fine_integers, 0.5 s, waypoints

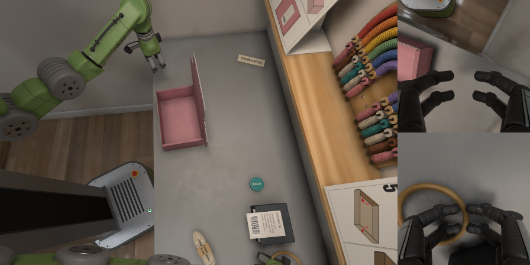R 561 -531 -3, 3 2 -100, -65 76 -1, 7, tips 18 -13 130, 18 11 130, -18 10 130, -18 -12 131. L 537 328 119, 0 0 -100, 0 100 0, 30, tips 19 23 130, 18 -23 130, -18 -23 130, -18 23 131. Base. Camera 450 -261 799, 14 32 -94, 88 -47 -2
56052,-53098,-281,-10832,29086,123,748,1841,-1276,12974,1842,1072,12965,-1842,1045,13040,-1842,-1172,13060,53747,32837,11850,-56,-31414,43,2995,1895,2314,13039,1842,-2281,13040,-1842,-2266,13037,-1842,2290,13087,0,0,0

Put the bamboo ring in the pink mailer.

55922,-53090,1161,-10830,29090,186,0,1841,-949,12785,1842,490,12683,-1842,208,12543,-1842,-253,12650,53782,32790,11855,-55,-31413,45,2983,1894,2307,13039,1842,-2233,13021,-1842,-2219,13018,-1842,2308,13089,-2,-4,-1
